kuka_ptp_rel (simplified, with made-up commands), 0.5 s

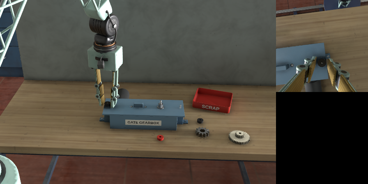R joints 33 32 123 0 26 -18, 552 -342 100, 0 0 -100, 26 97 0, 40. Torso joints 150. Base. Camera -731 -521 884, 87 3 -50, 4 -100 1

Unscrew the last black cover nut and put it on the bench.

PTP_REL {A1 -0.02, A2 0.03, A3 -0.14, A4 -0.10, A5 0.21, A6 0.21}
GRIP(17.6)
